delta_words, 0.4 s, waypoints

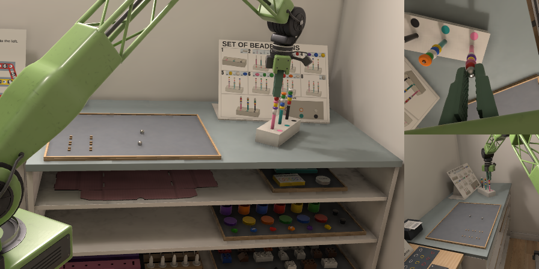R 267 426 1518, 0 100 0, -6 0 -100, 12. Base. Camera 579, 3 35 94, 100 -8 0

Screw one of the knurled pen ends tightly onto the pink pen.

R right 1 away 1 cw 38 close 3 B500500500
